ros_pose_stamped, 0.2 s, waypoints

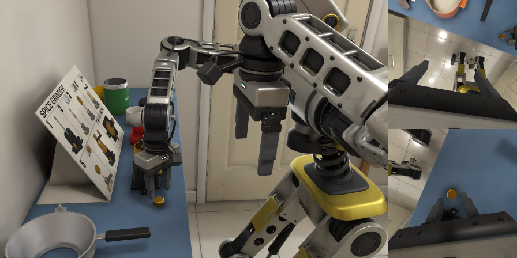R 417 -9 51, 0 0 -100, 78 62 0, 44. L 283 272 320, 0 0 -100, 0 -100 0, 110. Base. Camera 466 743 589, -16 -89 -43, -99 17 2
right_pose: {position: {x: 0.4174, y: -0.0094, z: 0.0512}, orientation: {x: 0.434, y: 0.901, z: -0.002, w: 0.000}}
right_gripper: {position: 0.0437}
left_pose: {position: {x: 0.2827, y: 0.2722, z: 0.3196}, orientation: {x: 1.000, y: 0.001, z: 0.000, w: 0.000}}
left_gripper: {position: 0.1100}
base: {forward: 0.0000, left: 0.0000, turn_left: 0.000}

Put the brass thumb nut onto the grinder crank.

right_pose: {position: {x: 0.4173, y: -0.0103, z: 0.0432}, orientation: {x: 0.434, y: 0.901, z: -0.002, w: 0.000}}
left_pose: {position: {x: 0.2824, y: 0.2720, z: 0.3196}, orientation: {x: 1.000, y: 0.001, z: 0.000, w: 0.000}}
base: {forward: -0.0001, left: -0.0001, turn_left: 0.000}
